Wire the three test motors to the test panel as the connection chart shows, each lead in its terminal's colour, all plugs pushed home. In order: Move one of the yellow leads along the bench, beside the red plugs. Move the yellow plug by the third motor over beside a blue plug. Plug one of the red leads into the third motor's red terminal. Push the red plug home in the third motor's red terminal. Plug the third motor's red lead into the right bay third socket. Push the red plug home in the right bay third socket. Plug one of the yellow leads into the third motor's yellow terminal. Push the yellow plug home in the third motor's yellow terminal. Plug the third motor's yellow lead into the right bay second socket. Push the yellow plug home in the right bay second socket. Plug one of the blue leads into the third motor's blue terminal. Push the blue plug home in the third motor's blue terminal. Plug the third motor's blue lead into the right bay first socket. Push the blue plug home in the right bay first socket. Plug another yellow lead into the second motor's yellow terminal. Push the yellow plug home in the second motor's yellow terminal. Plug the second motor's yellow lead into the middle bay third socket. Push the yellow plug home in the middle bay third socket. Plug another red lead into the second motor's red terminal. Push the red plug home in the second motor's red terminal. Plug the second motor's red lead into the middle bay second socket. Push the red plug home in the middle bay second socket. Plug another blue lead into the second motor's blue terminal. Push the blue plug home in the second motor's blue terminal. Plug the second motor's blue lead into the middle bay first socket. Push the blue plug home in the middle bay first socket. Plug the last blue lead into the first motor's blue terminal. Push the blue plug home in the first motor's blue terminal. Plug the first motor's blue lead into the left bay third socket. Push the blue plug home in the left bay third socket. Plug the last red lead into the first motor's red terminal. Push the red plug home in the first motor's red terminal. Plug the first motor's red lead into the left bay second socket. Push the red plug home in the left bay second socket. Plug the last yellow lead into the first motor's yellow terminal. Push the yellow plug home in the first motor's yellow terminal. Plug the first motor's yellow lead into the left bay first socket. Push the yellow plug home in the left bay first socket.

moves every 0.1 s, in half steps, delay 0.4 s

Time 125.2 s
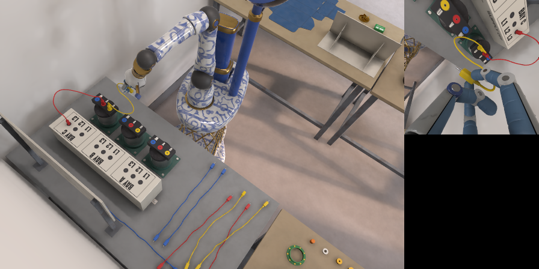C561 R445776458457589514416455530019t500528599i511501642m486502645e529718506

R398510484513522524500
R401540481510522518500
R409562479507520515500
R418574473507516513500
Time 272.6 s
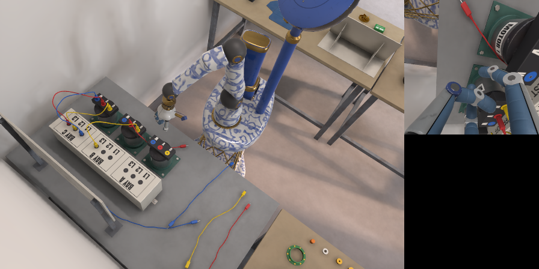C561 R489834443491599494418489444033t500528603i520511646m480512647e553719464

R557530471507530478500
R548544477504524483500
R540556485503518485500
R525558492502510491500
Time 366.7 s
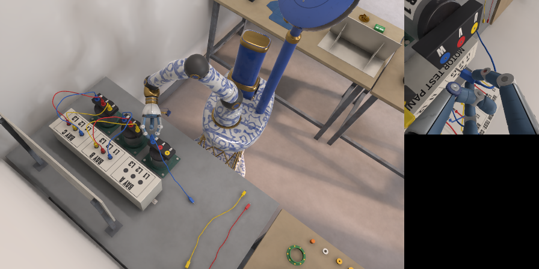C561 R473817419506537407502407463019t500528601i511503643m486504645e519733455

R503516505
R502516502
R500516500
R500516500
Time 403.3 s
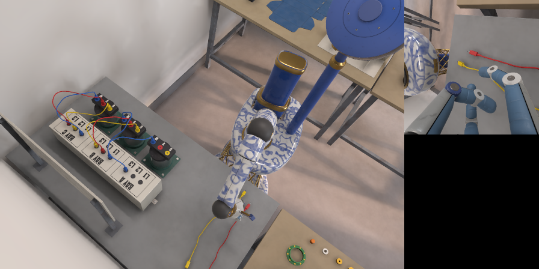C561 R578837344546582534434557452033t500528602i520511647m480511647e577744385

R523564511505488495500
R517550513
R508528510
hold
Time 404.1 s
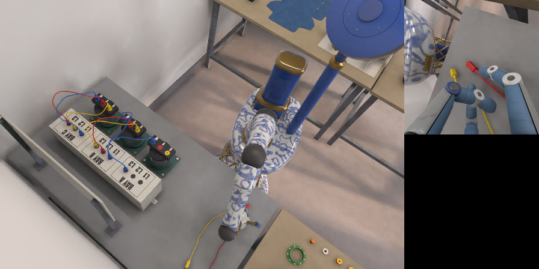C561 R588858346546571554454571447033t500528602i520511647m480511647e576761372

R516524527500500498500
R515524523
R512524518
R509520514
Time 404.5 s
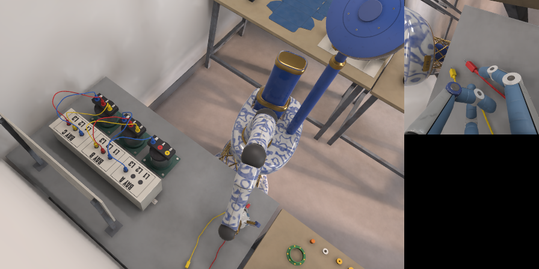C561 R588859347546571553453571447033t500528602i520511647m480511647e576760372

R506512507
hold
Ri500502500m500502500
Ri501504500m501504500
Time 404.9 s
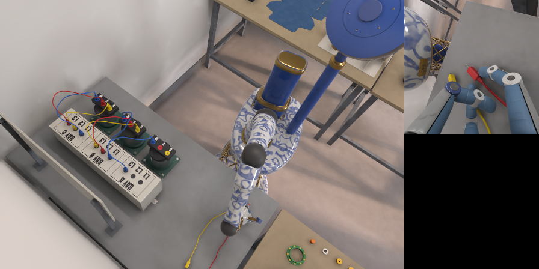C561 R591864352547570553454571447033t500528602i520511647m480511647e576760372

Ri491498500m509499501
Ri488495498m511496498
Ri490495498
Ri494496497m507497497
Ri495499498
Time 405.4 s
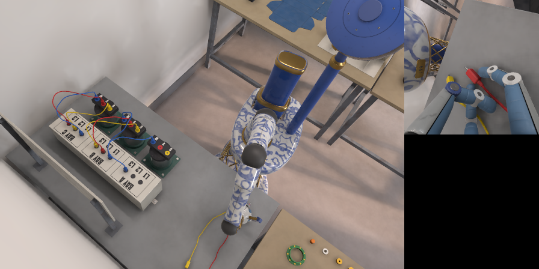C561 R592865353547570553454571447032t500528602i519510646m480510646e576760372

Ri495500498
Rm505499498
hold
hold
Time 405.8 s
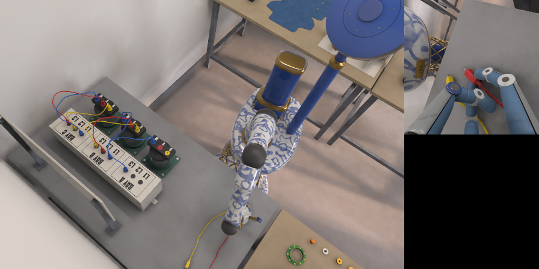C561 R592865353547570553454571447022t500528602i513506646m487507646e576760372

Ri495501498
hold
hold
Ri486492491m515492491
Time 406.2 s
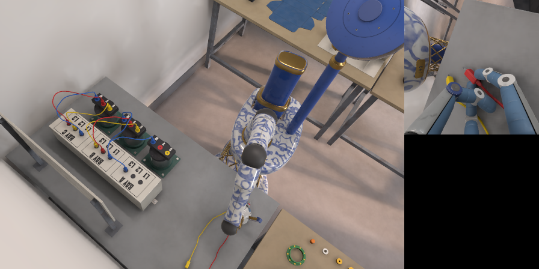C561 R592865353547570553454571447022t500528603i513507646m487507646e576760372

hold
hold
Ri486498494m513498494
Rm513500495
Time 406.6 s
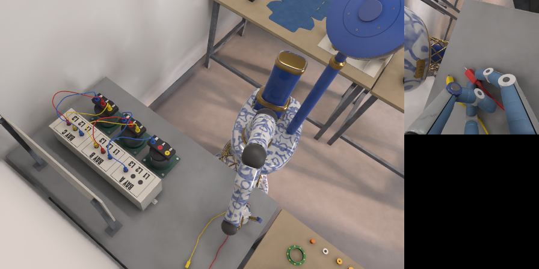C561 R592865353547570553454571447022t500528602i513507645m487506646e576760372

Rt500500499
Rt500500498
hold
hold
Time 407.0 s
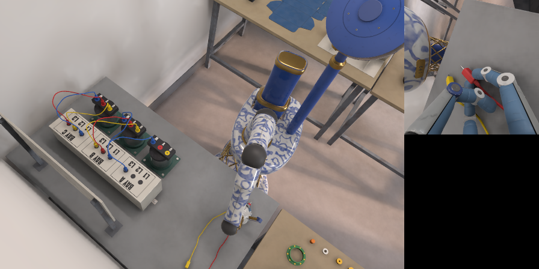C561 R592865353547571553454571447019t500528603i512503644m487502644e576760372

R497474497498500502500
R491448498495498505500
R483432516490494508500
R474428539484488512500
R466428559481484515500
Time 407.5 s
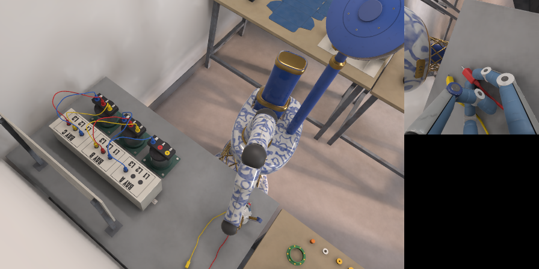C561 R592865353547571553454571447020t500528601i512503644m487503645e576760372

R459432575477480517500
R450436579475480518500
R441438577473482518500
R434442572473484518500
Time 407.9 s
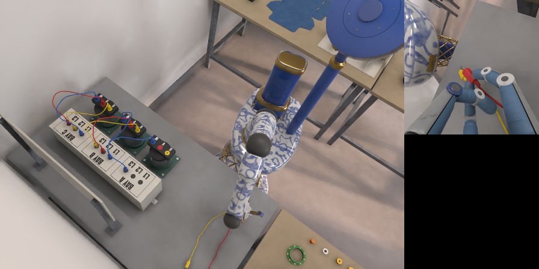C561 R588853356540577549452564439020t500528601i512503644m487503645e579747381

R430446571471484517500
R427448568471486517500
R423450567471488517500
R420452565471490517500
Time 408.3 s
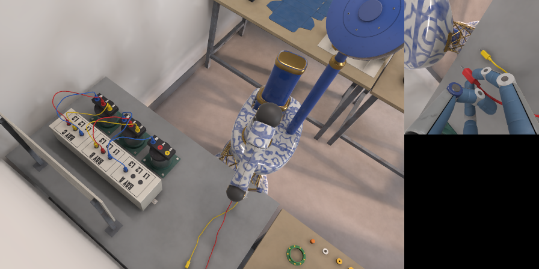C561 R576838373522591535454542421020t500528600i512503644m487503645e588725409

R418456563469492515500
R416460562467494516500
R415464558467498516500
R416470556467502518500
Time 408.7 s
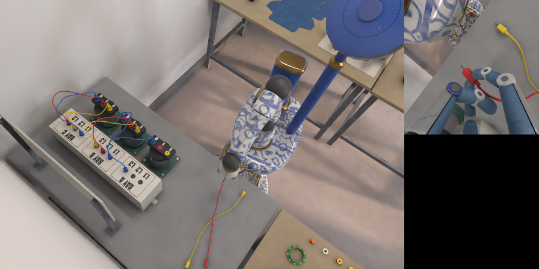C561 R560828387508598515458517411020t500528600i512503644m487503645e597718431

R417474551467506518500
R420480547467510518500
R419484543467512518500
R421488540469514517500
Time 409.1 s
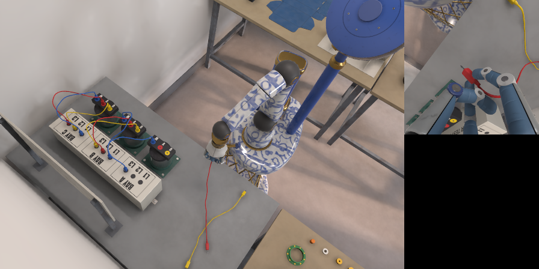C561 R542820398498600490460490409020t500528600i512503644m487503645e604718443

R422490538471518517500
R425492533473522518500
R425494529475526518500
R428498526479528517500
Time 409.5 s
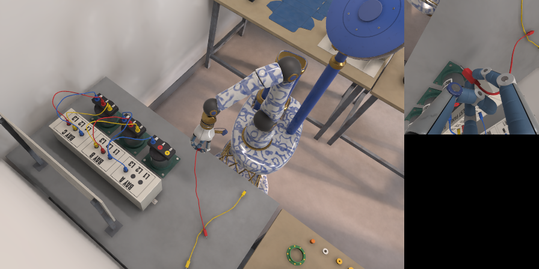C561 R527816406486594470457467416020t500528600i512503644m487503645e604718445

R431500524481530517500
R435502519482530518500
R435504512484530518500
R436508498485526516500
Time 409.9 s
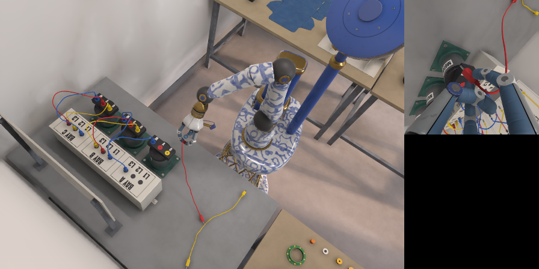C561 R510814413470584455451446431020t500528601i512503644m487503645e598718442

R443512482489520515500
R454514469490512512500
R467514464494504510500
R482510475
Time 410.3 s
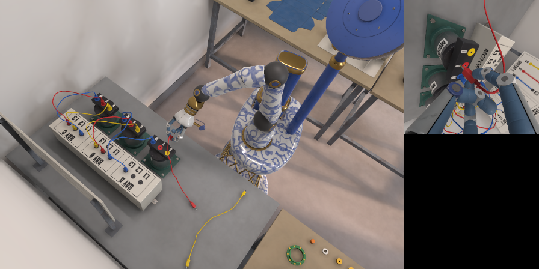C561 R495814417451574454446432450020t500528600i512503644m487503645e591719437

R495504489498500502500
hold
hold
R500500498
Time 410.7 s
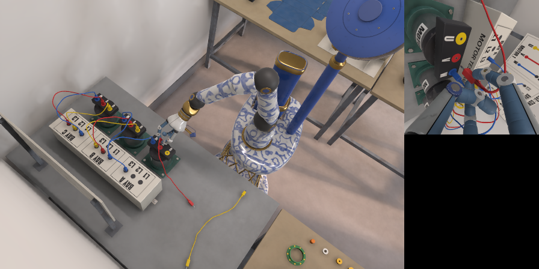C561 R484817412440566454448425460020t500528600i512503644m487503645e581721431

hold
R500500498
hold
R500500498
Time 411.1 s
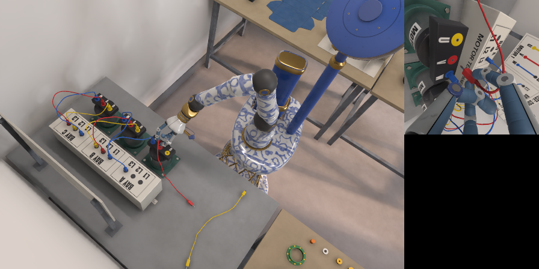C561 R484817411440565454448424460020t500528600i512503644m487503645e581721431

hold
hold
hold
hold
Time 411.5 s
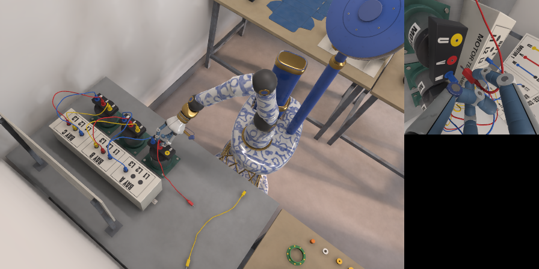C561 R484817411440565454448424460020t500528600i512503644m487503645e581721431

R499512506
R500526510
R500526508
R500520502
